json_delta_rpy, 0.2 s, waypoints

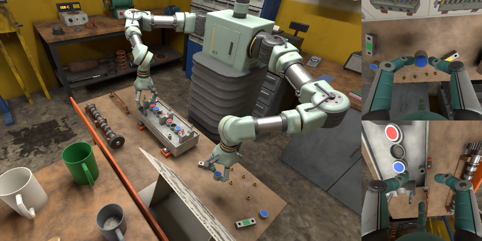R 472 -158 167, 7 -1 -100, 86 -50 6, 78, tips 0 -39 147, 34 19 146, -54 31 147. L 445 370 120, 0 0 -100, 45 -89 0, 92, tips 0 23 147, 22 -13 146, -97 -56 127. Base. Camera 885 609 780, -50 -57 -65, -77 63 5

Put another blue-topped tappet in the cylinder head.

{"right": {"position": {"x": 76.6, "y": -27.1, "z": -6.1}, "rotation": {"roll": -1.6, "pitch": -5.8, "yaw": 11.1}, "grip": 0.50, "thumb": {"thumb_x": 0.0, "thumb_y": -0.2, "thumb_z": 0.0}, "index": {"index_x": -0.3, "index_y": -0.2, "index_z": 0.7}, "middle": {"middle_x": 10.0, "middle_y": -6.0, "middle_z": 0.0}}, "left": {"position": {"x": -3.8, "y": -52.1, "z": 56.4}, "rotation": {"roll": 0.0, "pitch": 0.1, "yaw": 12.5}, "grip": 0.54, "thumb": {"thumb_x": 0.0, "thumb_y": -3.7, "thumb_z": -1.8}, "index": {"index_x": -4.7, "index_y": 5.3, "index_z": -2.1}, "middle": {"middle_x": -0.3, "middle_y": -0.1, "middle_z": -0.2}}, "base": {"forward": 0.1, "left": 0.0, "turn_left": 0.0}}
